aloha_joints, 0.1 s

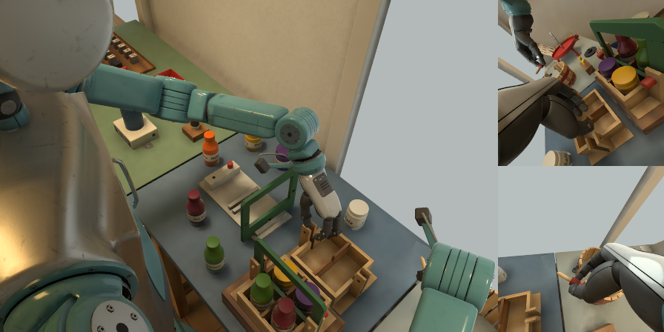R joints 45 45 -34 101 45 -79 68, 552 -263 203, 0 42 -91, 88 -43 -19, 3, tips 17 34 124, 16 59 125, 7 45 63. L joints 57 11 -62 81 65 -66 -21, 463 -55 135, -6 -1 -100, -22 98 0, 20, tips 15 -29 125, 22 -64 125, 4 -65 126. Torso joints 358. Base. Camera 125 -383 831, 32 58 -75, 88 -47 1
[0.987, 0.194, -1.077, 1.419, 1.140, -1.153, -0.374, 0.21, 0.015, -0.029, 0.125, 0.022, -0.064, 0.125, 0.004, -0.065, 0.126, 0.784, 0.780, -0.599, 1.757, 0.786, -1.375, 1.186, 0.04, 0.017, 0.034, 0.124, 0.016, 0.059, 0.125, 0.007, 0.045, 0.063, 0.358, 0.000, 0.000, 0.000]

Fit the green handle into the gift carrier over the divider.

[0.994, 0.322, -1.013, 1.567, 1.243, -1.254, -0.344, 0.23, 0.015, -0.027, 0.125, 0.022, -0.066, 0.125, 0.004, -0.065, 0.126, 0.785, 0.780, -0.599, 1.757, 0.785, -1.376, 1.186, 0.00, 0.018, 0.043, 0.121, 0.017, 0.051, 0.122, 0.007, 0.045, 0.063, 0.358, 0.000, 0.000, 0.000]
